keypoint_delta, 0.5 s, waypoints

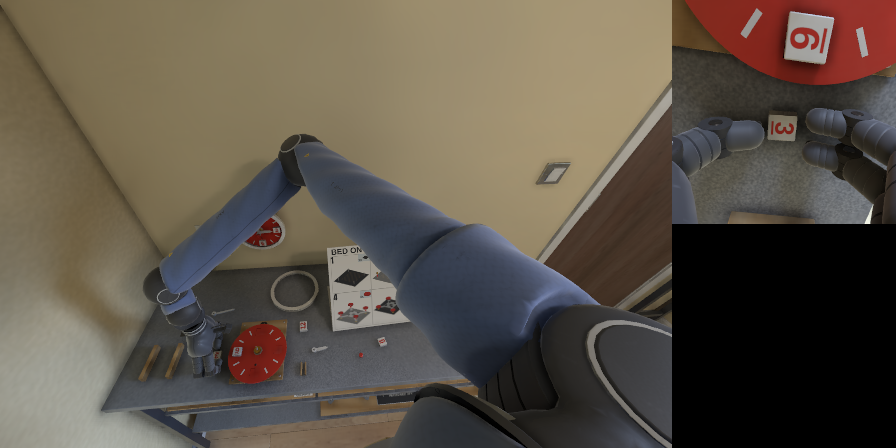R -383 823 339, 0 100 0, 16 0 -99, 32, tips 0 -28 159, 15 27 160, -15 27 160. Base. Camera 837, 0 63 77, 100 0 0

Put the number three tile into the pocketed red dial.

R501505500500500497499500505t500503500i500498500m500498500 B500500500
